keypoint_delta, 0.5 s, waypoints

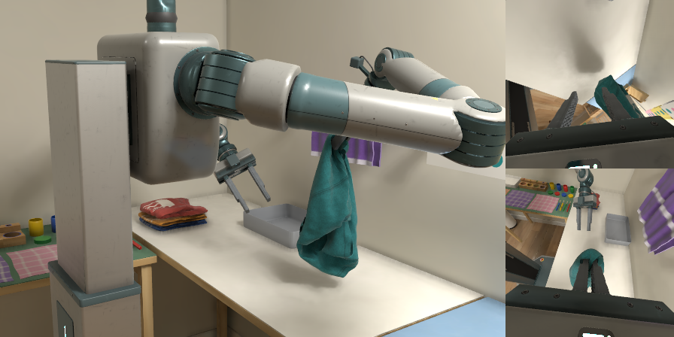R 216 221 1400, -37 75 55, 83 0 56, 8. L 14 434 1614, 49 67 -56, 87 -42 25, 60. Base. Camera 631, 0 20 98, 100 -1 0

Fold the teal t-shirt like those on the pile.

R498451508504500502497500497 L485516509512493513521464470 B500500500
